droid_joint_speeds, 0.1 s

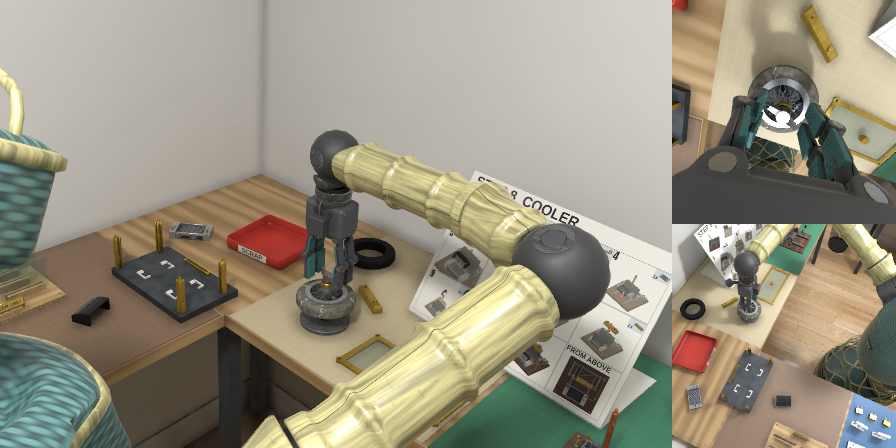R joints 124 45 64 103 113 85 -106, 731 -214 111, 0 0 -100, -39 -92 0, 51. Torso joints 422. Camera -397 -453 820, 87 18 -47, 23 -97 6

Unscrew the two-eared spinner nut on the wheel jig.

[0.14, -0.08, -0.23, -0.03, 0.12, -0.15, 1.90, 0.54, 0.000]
